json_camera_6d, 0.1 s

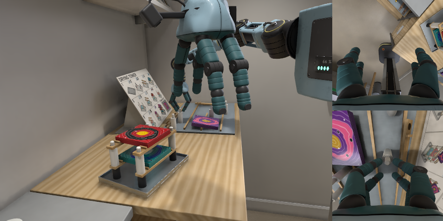R 74 -13 1147, 6 96 26, -96 -1 28, 20, tips 19 -18 131, 19 18 131, -19 18 131, -19 -18 131. L 60 -25 346, 6 96 26, -34 -22 91, 112, tips 19 66 131, 19 -66 131, -19 -66 131, -19 66 131. Base. Camera 372, -6 -96 -26
{"right": {"position": [0.074, -0.013, 1.147], "rotation": [-0.278, 0.271, -0.922, -0.959, -0.014, 0.285], "gripper": 0.020, "thumb": [0.019, -0.018, 0.131], "index": [0.019, 0.018, 0.131], "middle": [-0.019, 0.018, 0.131], "ring": [-0.019, -0.018, 0.131]}, "left": {"position": [0.060, -0.025, 0.346], "rotation": [-0.938, 0.147, -0.314, -0.340, -0.225, 0.913], "gripper": 0.112, "thumb": [0.019, 0.066, 0.131], "index": [0.019, -0.066, 0.131], "middle": [-0.019, -0.066, 0.131], "ring": [-0.019, 0.066, 0.131]}, "base": [0.000, 0.000, 0.000]}

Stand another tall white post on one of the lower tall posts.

{"right": {"position": [0.074, -0.013, 1.147], "rotation": [-0.277, 0.272, -0.922, -0.959, -0.015, 0.284], "gripper": 0.011, "thumb": [0.019, -0.013, 0.131], "index": [0.019, 0.014, 0.131], "middle": [-0.019, 0.013, 0.131], "ring": [-0.019, -0.013, 0.131]}, "left": {"position": [0.060, -0.025, 0.346], "rotation": [-0.938, 0.148, -0.313, -0.340, -0.224, 0.913], "gripper": 0.112, "thumb": [0.019, 0.066, 0.131], "index": [0.019, -0.066, 0.131], "middle": [-0.019, -0.066, 0.131], "ring": [-0.019, 0.066, 0.131]}, "base": [0.000, 0.000, 0.000]}
